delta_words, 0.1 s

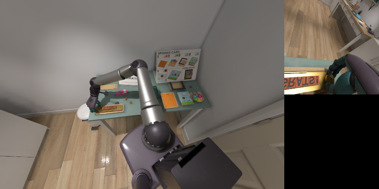R -365 749 361, 1 100 1, -43 1 -90, 17, tips 14 30 124, 24 62 125, 6 62 124, -10 43 56, -22 42 51. Base. Head -32 56. Camera 791, 0 83 56, 100 0 0

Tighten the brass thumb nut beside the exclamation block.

R near 2 tipnear 1 cw 37 close 15t504520494i499491497m500492497r499500500l500500500 B500500500
